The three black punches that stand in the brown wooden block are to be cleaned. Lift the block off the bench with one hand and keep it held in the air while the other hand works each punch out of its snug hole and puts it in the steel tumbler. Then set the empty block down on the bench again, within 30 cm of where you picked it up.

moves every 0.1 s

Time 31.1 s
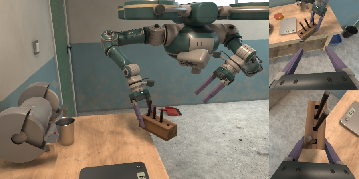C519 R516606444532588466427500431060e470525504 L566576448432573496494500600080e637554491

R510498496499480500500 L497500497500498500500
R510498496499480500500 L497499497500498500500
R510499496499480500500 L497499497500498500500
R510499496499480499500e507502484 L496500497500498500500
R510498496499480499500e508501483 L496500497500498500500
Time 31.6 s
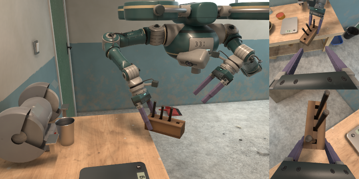C519 R521606442542588478454500411060e472527498 L564576446432573494490500600080e636554491

R510498496499480500500 L496500498500498500500
R510499497499480500500 L497500498500498500500
R510499497499480499500 L497500498499498500500
R509498497499480499500 L496500497500498500500
R509498496499481499500 L496500497500498500500
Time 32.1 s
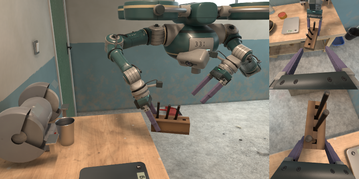C519 R525606440547588493486499401060e477528490 L563576445433574491487500599080e635554490

R509498497500481500500 L496500497500498500500
R508499497500483499500 L497499497
R507499497500485499500 L497499498500498501500
R505499498500489499500
R503498499500493500500 L499500499500499500500
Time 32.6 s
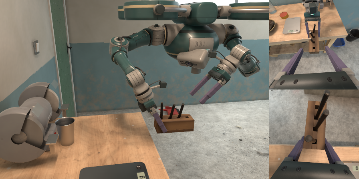C519 R529606439547588506513499401060e483531483 L561576444433573489484500599080e634554490

hold
R500498499500499499500
hold
hold
R500499500
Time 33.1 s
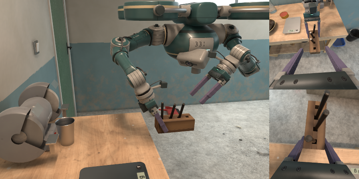C519 R529605439547588507516499401060e484531483 L561576444433573489484500599080e634554490

L499503500
L497508499
L493517499
L489526498
L485535497
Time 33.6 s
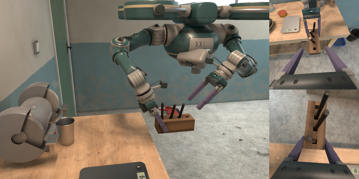C519 R529606439546588507516499401060e484531483 L558584444433573489484500599080e632556491

L483541497
L482541497499499500500
L483537497
L483530496
L485523496
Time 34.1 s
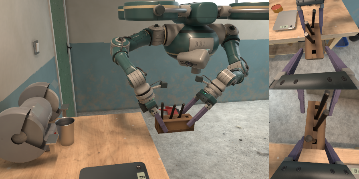C519 R529606439546588507516499401060e484531483 L550601442433573489484500599080e624560494

L488517497500499500460
L492510498500499500460
L495506499500500500460
L497502499
hold
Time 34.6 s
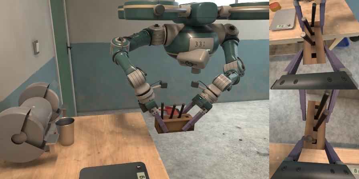C519 R529606439546588507516499401060e484531483 L547605442433573489484500599068e619559494

L500499499500500500460
L500500499500500500460
L500500500500500500490
L500500500500500500490
L500500500500499500490
hold
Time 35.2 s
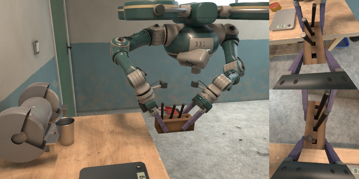C519 R529606439547588507516500401060e484531483 L547605442433573489484500599060e619559494

hold
L500500499500500500500
hold
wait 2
R500499500500500500512
hold
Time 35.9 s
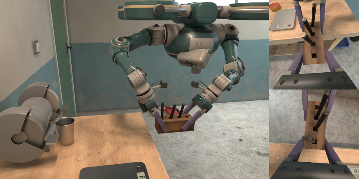C519 R529606439546588507516499401060e484531482 L547605442433573489483500599060e619559494

hold
hold
hold
hold
R499498500
R497493499
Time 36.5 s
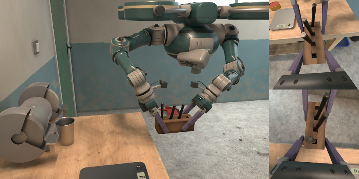C519 R529605439546588507516500401072e483531483 L547605442433574489483500599060e619559494

R495484499500500500508
R492475498
R490467498500502499500
R490463498500505498500
R491464499499509497500 L499498499
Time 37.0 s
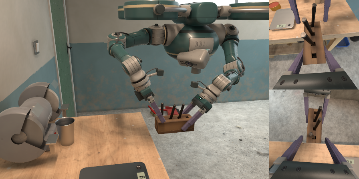C519 R526593438548588505513499401080e480526486 L547605442433574489483500599060e619559494

R494468499499512495500 L498498499
R496472499499515494500
R498475500499517493500 L498499499
R499477500499518493500
R499479501499518493500
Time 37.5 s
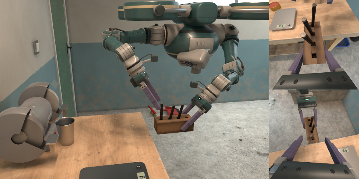C519 R524580438555583491488497401080e473523496 L546605442433574489483500599060e618559494

R498480501499518493500
R496483503498519492500
R494488505498519492460
R492494509499518493460
R491497510499517494460
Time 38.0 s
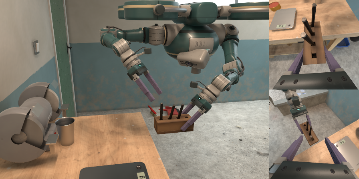C519 R521573441558575469455498411080e468521510 L546605442433574489483500599060e618559494

R491500510499515494500
R493501509499511495500
R494501506499508496460
hold
R498501501500502499500
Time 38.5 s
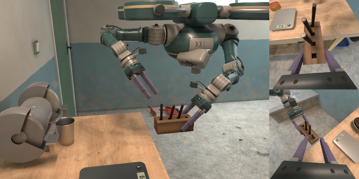C519 R518573444557571459442500418043e467520520 L546605442433574489483500599060e618559494

hold
R500500500
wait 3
L500497499
hold
hold
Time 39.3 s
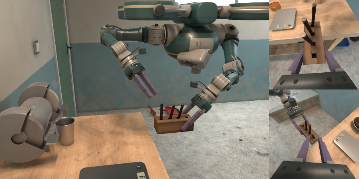C519 R518573444557571459442500419030e467520520 L546605441433574489483500599060e618559493

hold
R503504499
R507509497
R513516494
R516520492
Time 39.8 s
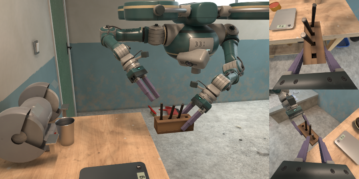C519 R522577443558571459442500419030e467520518 L546605441433574489483500599060e618559493

R516521490
R513518490500501500470
R509512492
R505508495
R502503497
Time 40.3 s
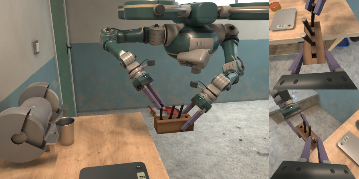C519 R527584439557571459442500419019e468522510 L546605441433574489483500599060e618559493

hold
hold
hold
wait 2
R500497500
R500493500
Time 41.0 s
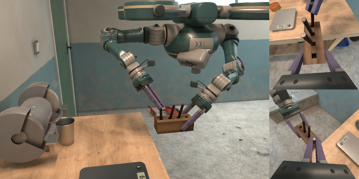C519 R527584439557571458441500419008e468522510 L546605442433574489484500599060e618559493

R500484500
R500476500 L500499499
R497470500500501500500
R492469499501503500500
R481475498502508501500
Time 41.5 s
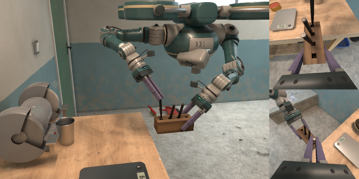C519 R525573439556571458440500420008e467520513 L546605441433574489483500599060e618559493

R470483496503512501500
R459492495503517501500e497500518
R453498495504520501500e497501519
R450501496505521501500e498501517
R449500495505521501500e499499514
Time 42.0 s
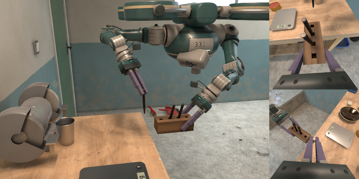C519 R507569437543575449421504439008e467520521 L546605441433574489483500599060e618559493

R449501495505521501500
R448501496505522501500
R448501497505522502500
R449500497504521502500
R449500497504521502500
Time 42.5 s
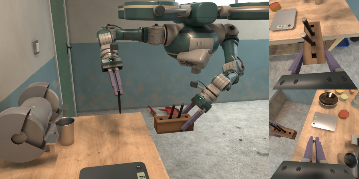C519 R483569436523580444405506470008e467519524 L546605441433574489483500599060e618559493

R448501497505521501500
R448501497505522502500
R449501497505522502500
R449501497504521502500
R449502498505521501500
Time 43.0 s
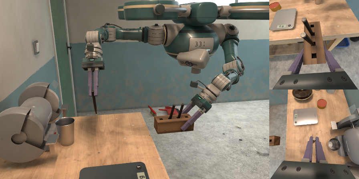C519 R458570435502585447400505505008e467518521 L546605441433574489483500599060e618559493

R450503498504521501500
R450504498505522502500
R451504498505521502500
R455503498504519502500
R464502499503515502500
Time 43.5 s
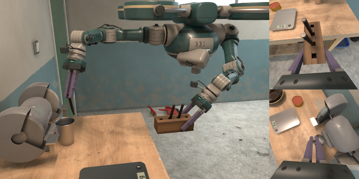C519 R435571434484588456408503539008e468519511 L546605441433574489483500599060e618559493

R475502499502510502500
R488501499501505501500
R495500499
hold
hold
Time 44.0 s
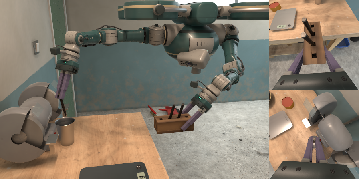C519 R428572434479589459412500547008e469520506 L546605441433574489483500599060e618559493

hold
R500506500
R500515500
R500529500
R500539500
R500546500
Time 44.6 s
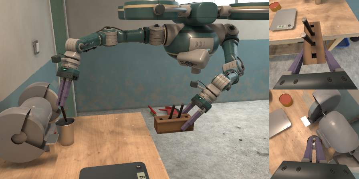C519 R428579434479589459412500547008e469522506 L546605441433574489483500599060e618559493

R500545500
R500538500500501501500
R500530500
R500520500
R500512500
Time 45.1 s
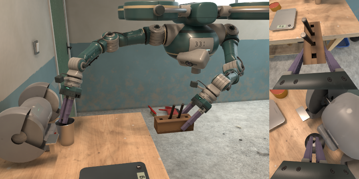C519 R428598434478589460412500548008e471527502 L546605441433574489483500599060e618559493

R500505499
R500502499
hold
hold
R500499500500500500511
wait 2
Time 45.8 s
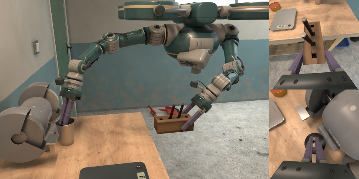C519 R428600434478589460412500548008e471527501 L546605441433574489483500599060e618559493

hold
hold
hold
hold
R500494500
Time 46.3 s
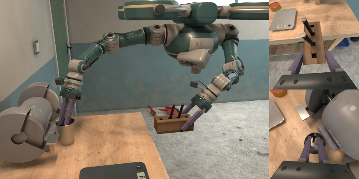C519 R428600434478589460412500548019e471527501 L546605441433574489483500599060e618559493

R501488501
R505478502499498500500
R512474503499495499511
R523474504498490499500
R534480504497486499500
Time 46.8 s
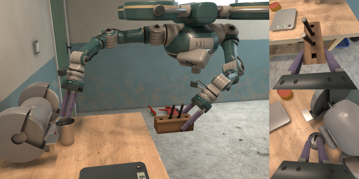C519 R433590435481588457409501542019e468522508 L546605441433574489483500599060e618559493

R543485504496482499500
R548489503496480498500
R551490504496479498500
R551491504495479498500
R552490504495478498500
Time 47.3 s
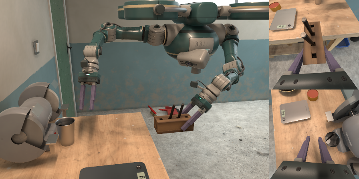C519 R454584437497585447401504512030e467516520 L546605441433574489483500599060e618559493

R551491504495478498500
R552490504495478498500e500499512
R552491505496478498500e500501510
R552490505496478498500
R552490505496478498500
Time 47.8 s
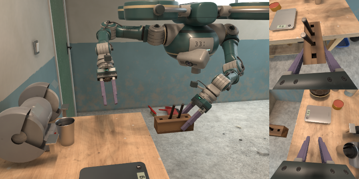C519 R479580439518581444403505477030e467515526 L546605441433574489483500599060e618558493

R550490505495479498500
R551490506495479498500
R551490506495479498500
R551491506495478498500
R551493506495478499500
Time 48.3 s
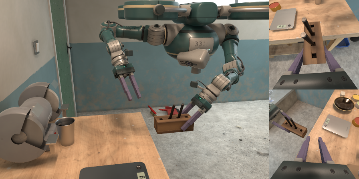C519 R503575442539576447417504445030e467515525 L546605441433574489483500599060e618559493

R550495507496479499500
R549497507496480499500
R545498507496481498500
R535499505497485498500
R524499503498490499500
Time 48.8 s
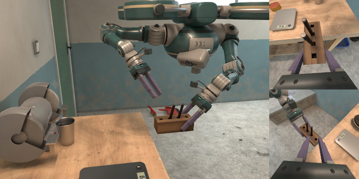C519 R523574445554572456437501423030e467517518 L546605441433574489483500599060e618559493

R512500502499495500500
R505500501
hold
hold
R503502497
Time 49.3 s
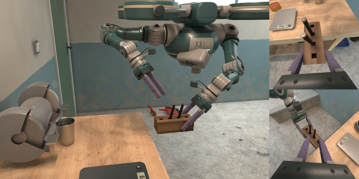C519 R528574446557571459442500419030e467518517 L546605441433574489483500599060e618559493

R507504494
R513509489500500499500
R517512485
R519515484
R519516485
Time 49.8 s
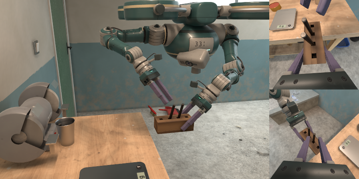C519 R535579440558571460442501419030e468522509 L546605441433574489483500599060e618559493

R515515488
R512513491499500500470
R507509494
R505506496
hold
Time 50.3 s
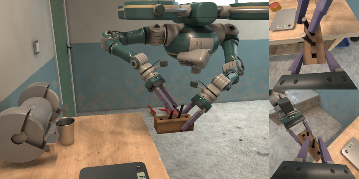C519 R539584436558571459442500419028e471525502 L546605441433574489483500599060e618559493

hold
hold
hold
hold
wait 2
R500497499
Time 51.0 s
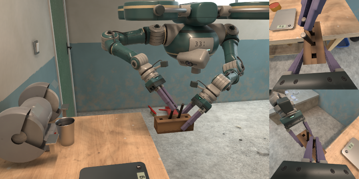C519 R539584436558571459442500419008e471525502 L546605441433574489483500599060e618559493

R500493499
R500484500
R499477500500501500500
R496470500500502500500
R491469499500503500500
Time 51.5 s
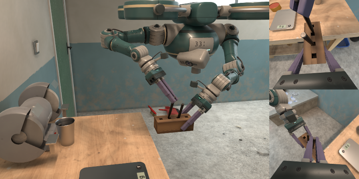C519 R539574436557570458441500420008e470523503 L546605441433573489483500599060e618559493

R479475498500507500500
R468483497499512500500
R456491497499517499500
R449497497499520499500e493492533
R444500497500521499500e496494532
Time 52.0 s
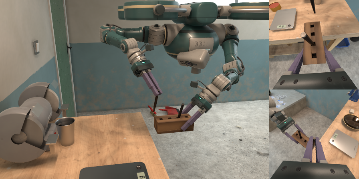C519 R523568435548570447425500433008e467518515 L546605441433574489483500599060e618559493

R444500496499522499500
R443499497499522499500
R443499497499522499500
R442500497499522499500
R443500497499522499500
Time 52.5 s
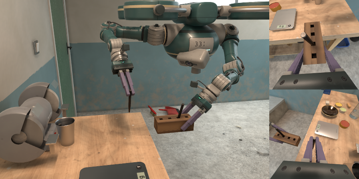C519 R493568434525568431406502467008e467515527 L546605441433574489483500599060e618559493

R442500498500522500500
R442499499500522500500e501501511
R442499499499522499500e501501507
R443500499499522499500e501500504
R442502499499522499500e500499500
